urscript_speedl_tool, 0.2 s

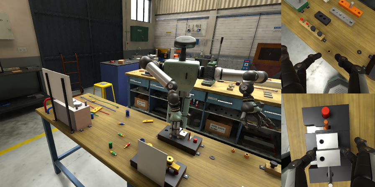R 275 578 828, 23 95 -20, -60 -2 -80, 49, tips 0 -35 144, 23 77 145, 0 32 146, -23 87 141. L 661 465 721, -1 82 -57, -100 0 1, 35, tips 0 27 145, 23 -102 129, 0 -26 146, -23 -102 129. Base. Camera 655, 1 35 94, 100 -2 0

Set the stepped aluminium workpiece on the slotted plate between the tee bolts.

speedl(in_tool([-0.010, 0.002, 0.028, 0.00, 0.00, 0.00]), a=5) # right
rq_move(185) # right
set_thumb([0.000, 0.000, 0.000]) # right
set_index([0.000, 0.000, 0.000]) # right
set_middle([0.000, 0.000, 0.000]) # right
set_ring([0.000, 0.000, 0.000]) # right
speedl(in_tool([0.000, 0.000, 0.000, 0.00, 0.00, 0.00]), a=5) # left
rq_move(183) # left
set_thumb([0.000, 0.000, 0.000]) # left
set_index([0.000, 0.000, 0.000]) # left
set_middle([0.000, 0.000, 0.000]) # left
set_ring([0.000, 0.000, 0.000]) # left
set_base([0.000, 0.000, 0.00])
